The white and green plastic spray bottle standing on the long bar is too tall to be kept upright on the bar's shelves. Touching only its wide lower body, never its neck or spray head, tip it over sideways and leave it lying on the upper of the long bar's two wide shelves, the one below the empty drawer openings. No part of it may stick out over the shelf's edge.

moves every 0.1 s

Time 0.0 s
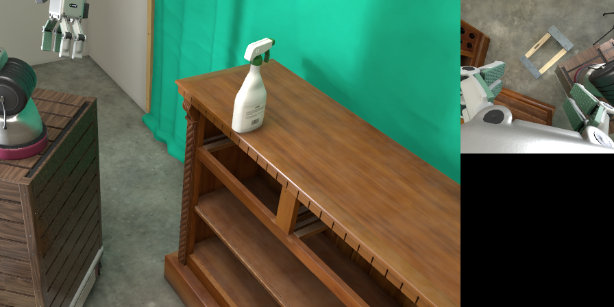C535 R418657556491592461444527578112

R499499501
R501499501501501498500
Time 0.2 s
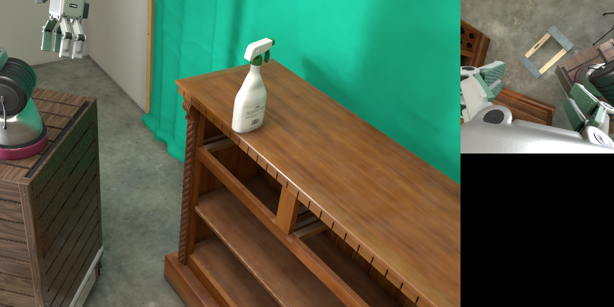C535 R418657556491592461444527578112

R504499501502502495500
R509499501503504492500
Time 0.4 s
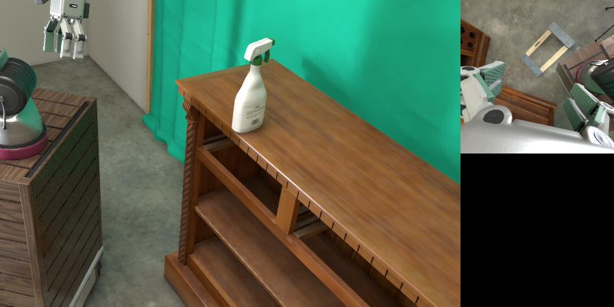C535 R419657556494593463446528580112

R513499501504506489500
R517500501506508486500
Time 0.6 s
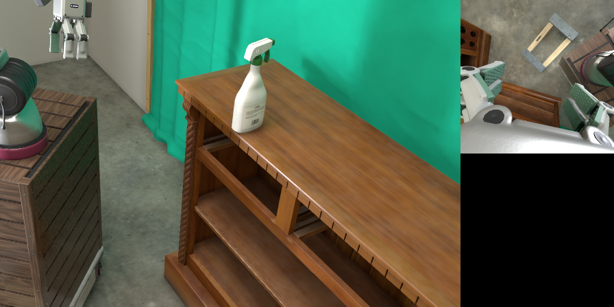C535 R421657557498594465451529582112

R520500502508511484500
R523499503509512483500
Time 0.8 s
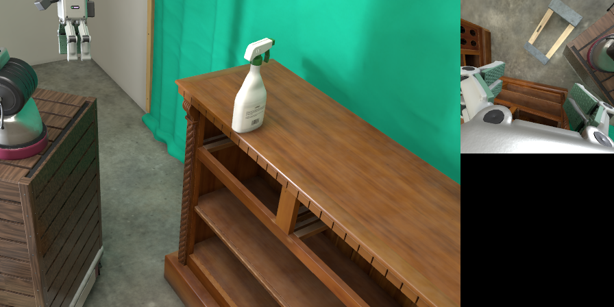C535 R427657557508596472464529588112

R524499504510513483500
R524499504510514484500
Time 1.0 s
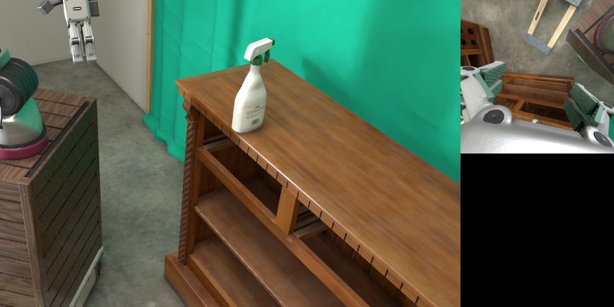C535 R432657557517596477476527593112

R523500504511515485500
R523500505512515487500
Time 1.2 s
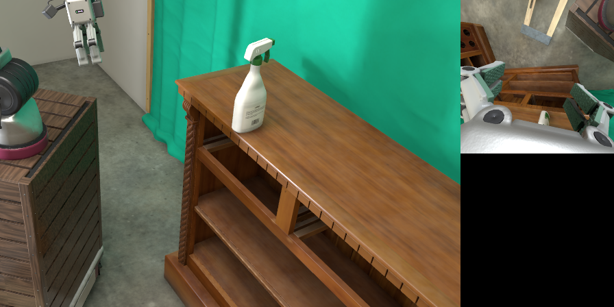C535 R436658558523595481486523596112

R523500505513516488500
R523501505513516489500
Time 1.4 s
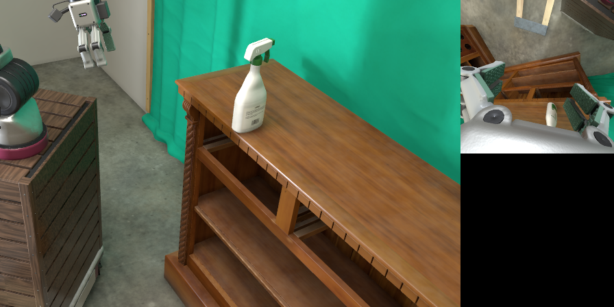C535 R442658559530595488502512599112

R522501505514516490500
R521502506515516491500
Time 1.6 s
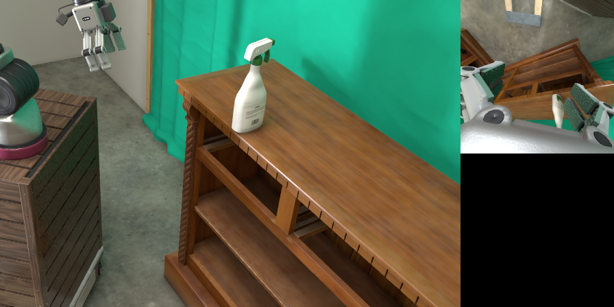C535 R447658559535593493514502599112

R521503506515516492500
R521503506515516493500
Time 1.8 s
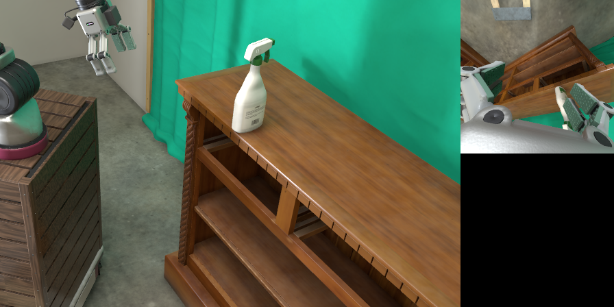C535 R452659560540592499525490596112

R521503506516516495500
R521504506516516496500
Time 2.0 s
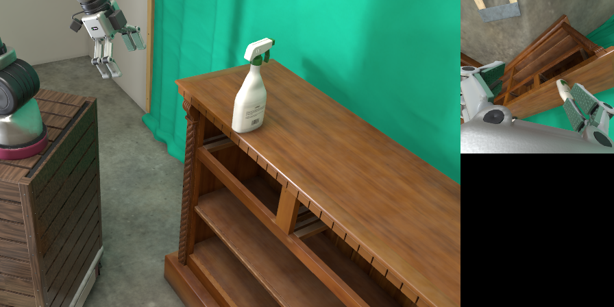C535 R455660561542591503533482592112

R521505507516516496500
R520506508517516497500
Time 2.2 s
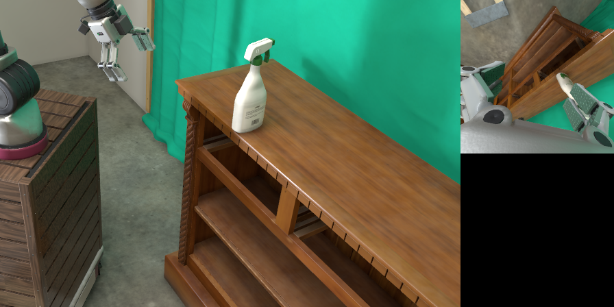C535 R461662563546588509546468583112

R519506508517516498500
R519506508517515499500
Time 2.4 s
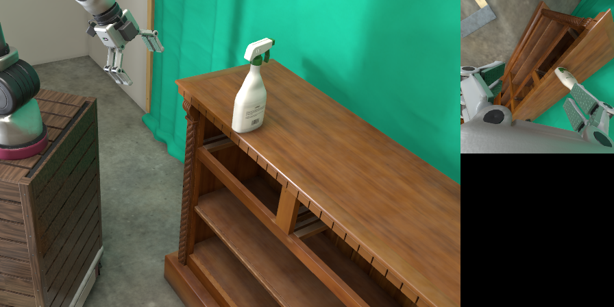C535 R465663564548586515554457572112

R519506508517515499500
R520507508518515500500
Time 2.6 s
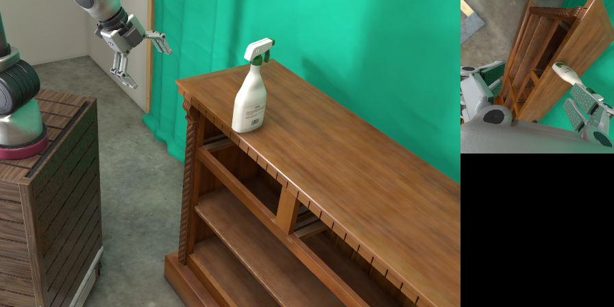C535 R470665565551584520562449560112

R519507508518515501500
R519507508518514501500
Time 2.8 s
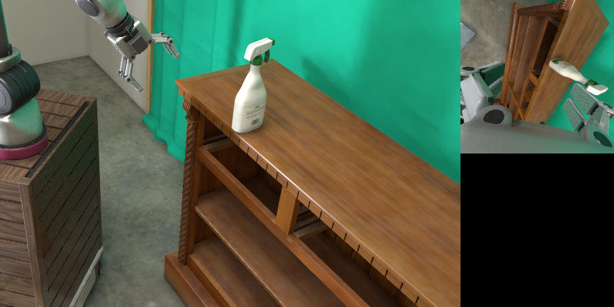C535 R473666567552582524567444549112

R519506509518514501500
R519507509518514502500
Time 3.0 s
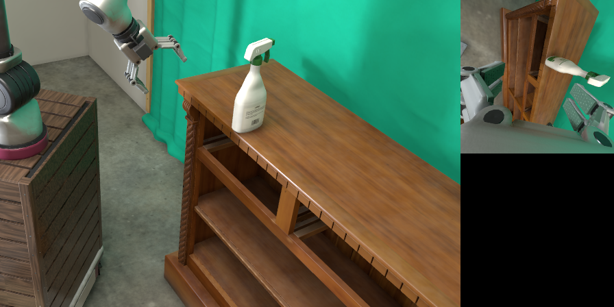C535 R478668569554579530572438531112

R519507509518513503500
R519507509519513504500
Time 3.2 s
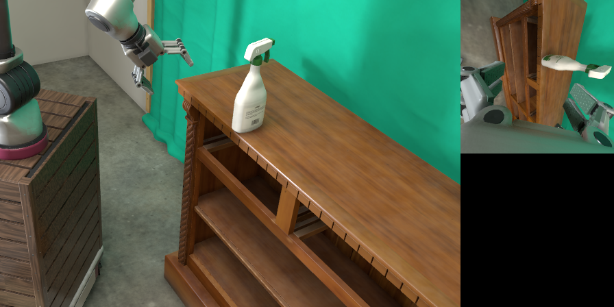C535 R482670570555576534575437519112

R519507509519513504500
R518507509519513504500
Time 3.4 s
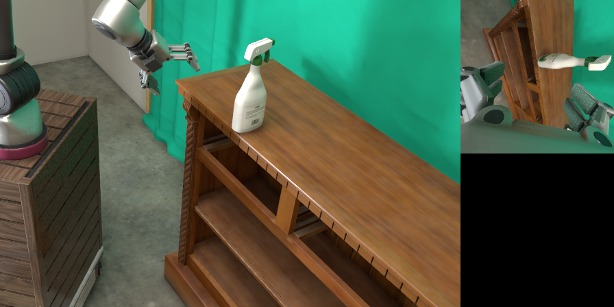C535 R487672572557572540579439499112

R518507509519512504500
R518507509519512505500
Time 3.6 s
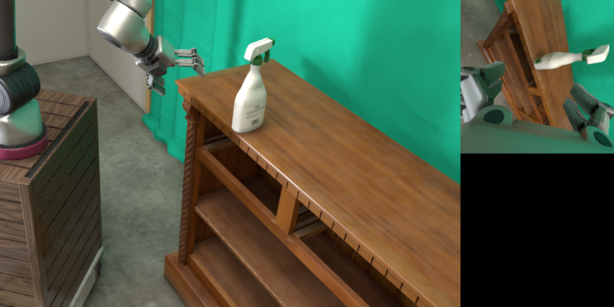C535 R491674573558568544580442484112

R519507509519512505500
R519506510519511505500
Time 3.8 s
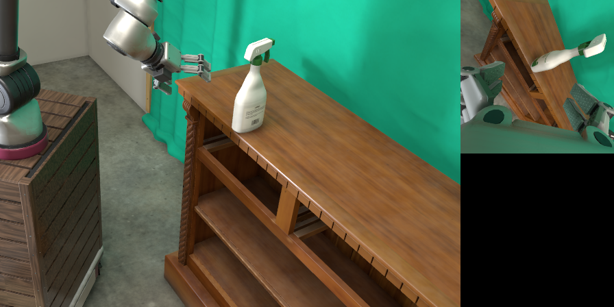C535 R495676575560564548580449469112

R519506509519511505500
R518506509520511506500
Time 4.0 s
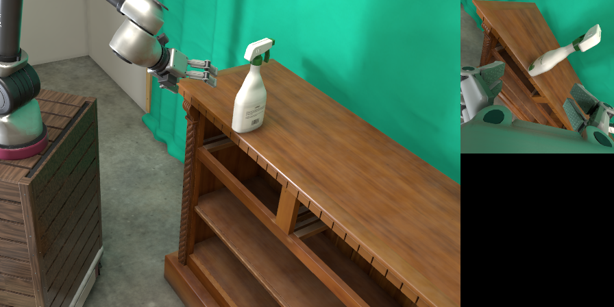C535 R500677577561560552579457456112

R518506509520510506500
R519506508520510506500
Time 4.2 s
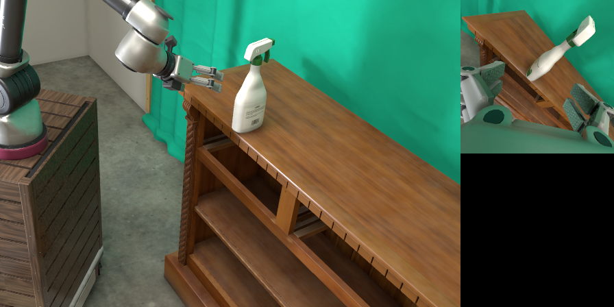C535 R504679578563555556577468445112

R519506508519510506500
R517505507518509506500
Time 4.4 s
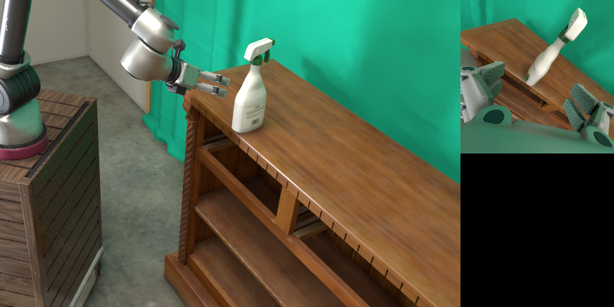C535 R508680580564550558574480435112

R515504506516508506500
R512503504513506504500
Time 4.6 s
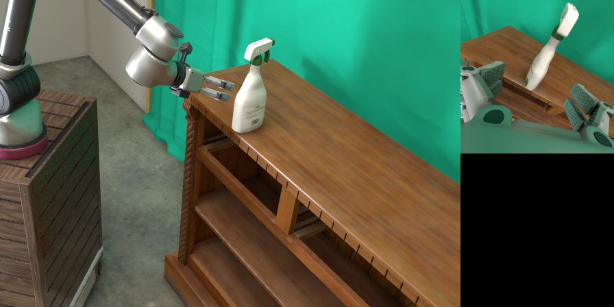C535 R511681581565546560571491430112

R509502504510504503500
R506501503507503502500
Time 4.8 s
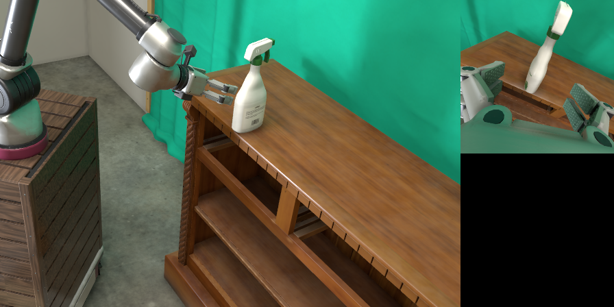C535 R513682581566544561569497428112

R503500502505502501500
R501499501503502501500
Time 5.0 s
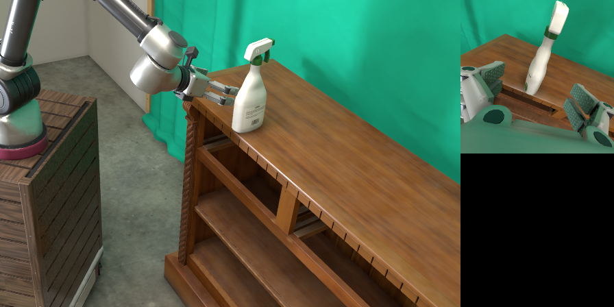C535 R514682581567542561568499427112

hold
R499498502500500500500
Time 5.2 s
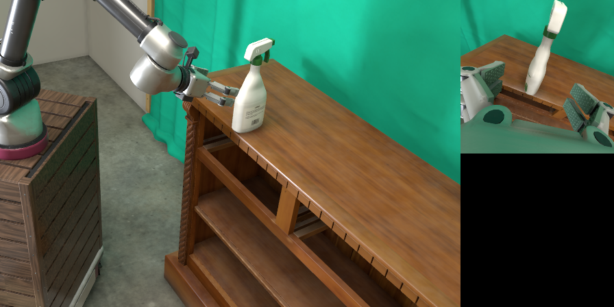C535 R514682581567542561567500426112

hold
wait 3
R498497501
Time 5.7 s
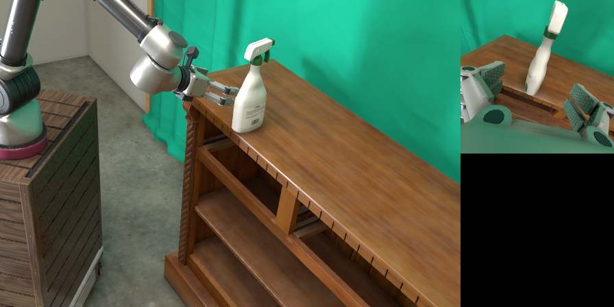C535 R514682581567542561568500426112

hold
hold
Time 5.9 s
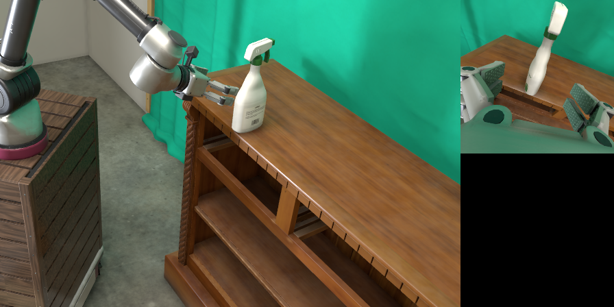C535 R514682581567542561568500426112

hold
R507502508
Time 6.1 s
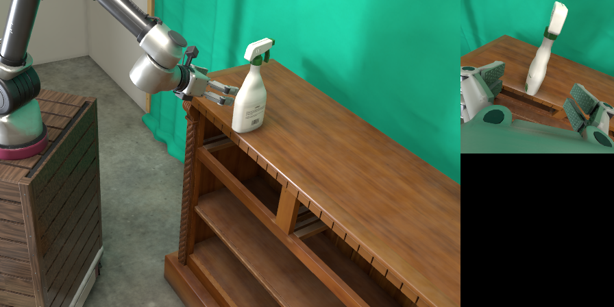C535 R514682582567542561568500426112

R515507516
R525512524
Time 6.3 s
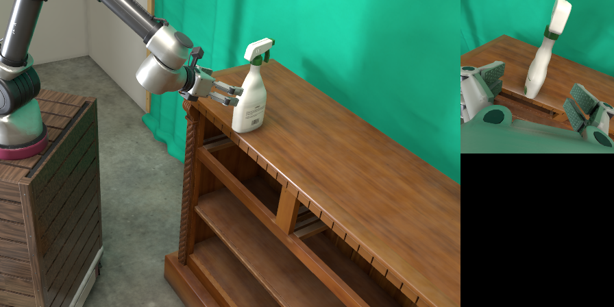C535 R518684585567542561568500426112

R530514529500500499500
R533516531
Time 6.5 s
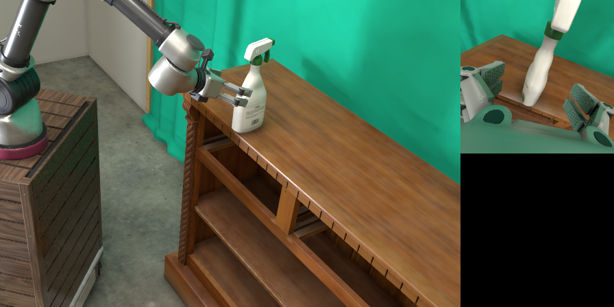C535 R525688591567542562568500426112

R532516531
R527513526
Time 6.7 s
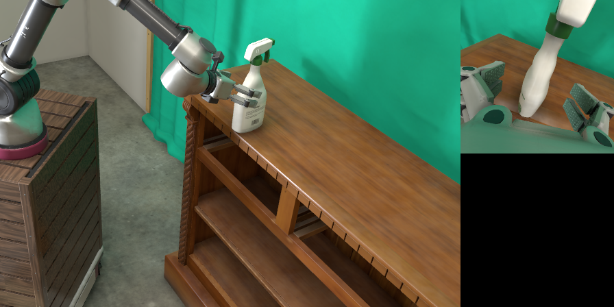C535 R530690596567542562568500427112

R520509520
R513505513
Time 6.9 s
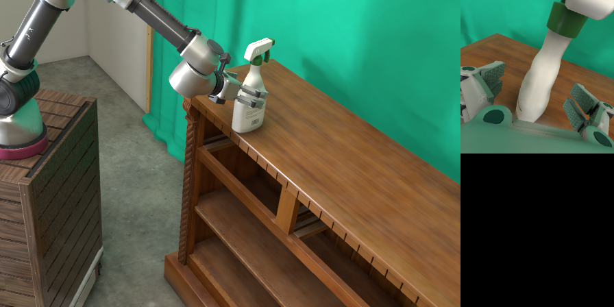C535 R536693601567542562568500427112

R508503509
hold
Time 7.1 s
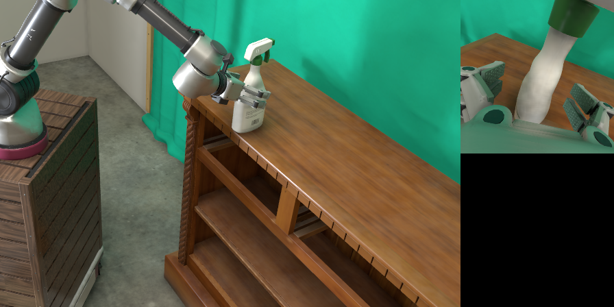C535 R538694602567542561568500426112

R500498502
R499498501
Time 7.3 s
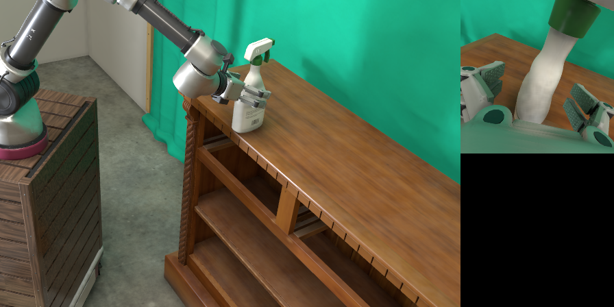C535 R538694602567542561568500426112

hold
R499498501500500500460
R499498501500500500460
R499498500500500500460
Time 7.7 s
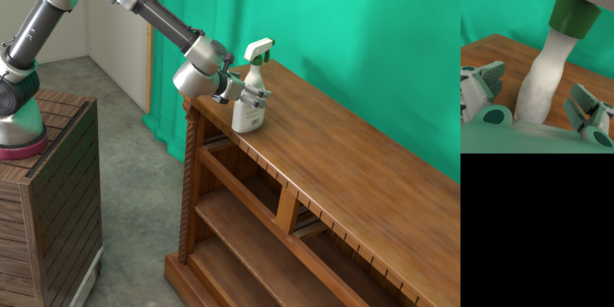C535 R538694602567542561568500426112

hold
hold
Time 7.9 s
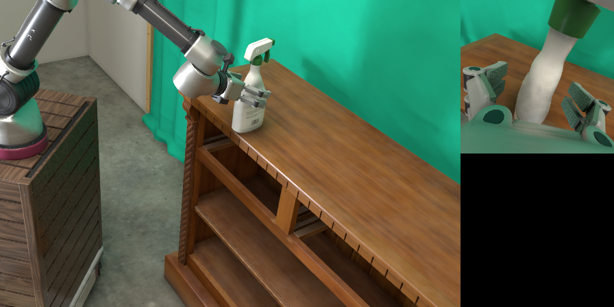C535 R538694602567542561568500426096

R499499501500500500460
R499499501500500500460
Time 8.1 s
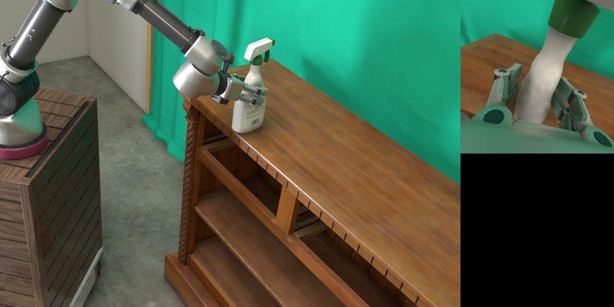C535 R538694602567542561568500426057

R499498501500500500460
R499498501500500500490
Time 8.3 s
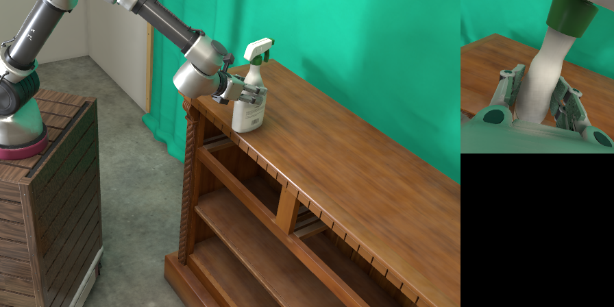C535 R538694602567542561568500426055

R499498501500500500490
R499498501500500500490
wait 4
R497492499
R494485497
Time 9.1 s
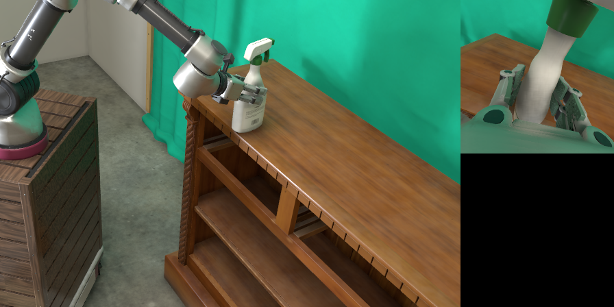C535 R537694602567542561568500426055

R488475492
R481470485
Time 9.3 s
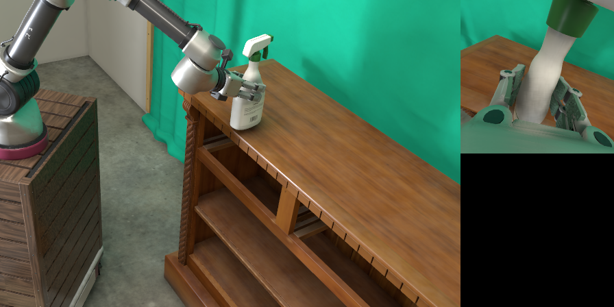C535 R536690601567542561568500426055

R471472474
R463478466
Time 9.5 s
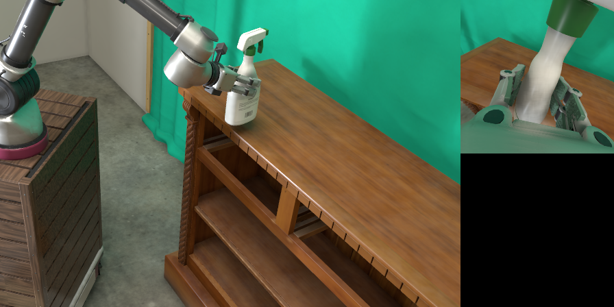C535 R530684596567542561568500426055

R461488460
R464500460
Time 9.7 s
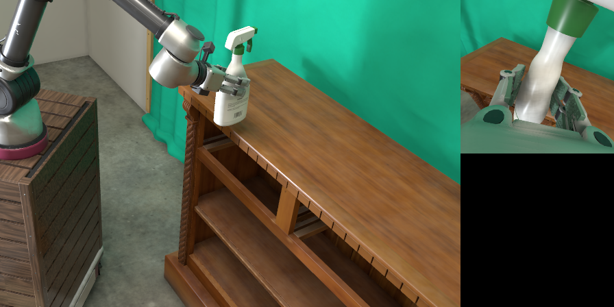C535 R522682588567542561567500426055

R474522466
R484540475
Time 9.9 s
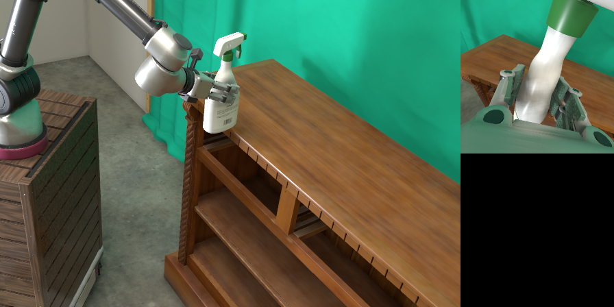C535 R516685581567542561568500426055

R493553484
R497555489499499499500
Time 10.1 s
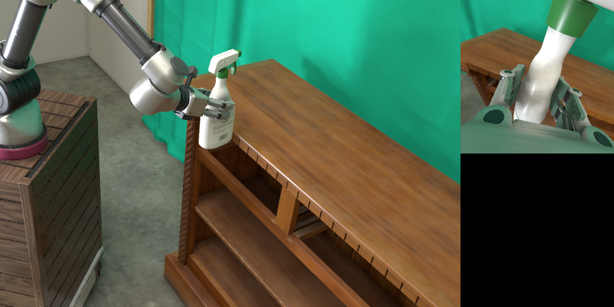C535 R514696577567541561568500426055

R499555493495498498500
R500555494491498496500
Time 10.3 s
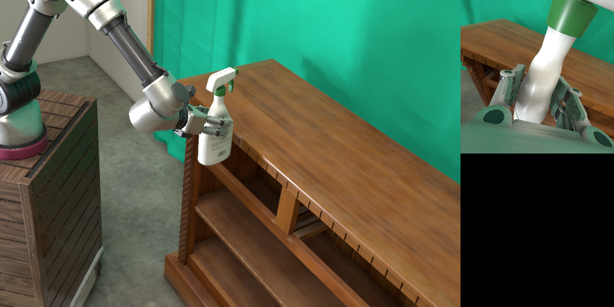C535 R515709575567542561568496427055

R500554496487497494500
R500554496484496492500
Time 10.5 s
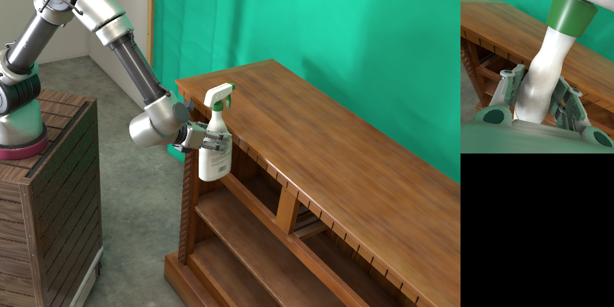C535 R515721574568544558569487429055

R501553497483495491500
R502553498483495491500
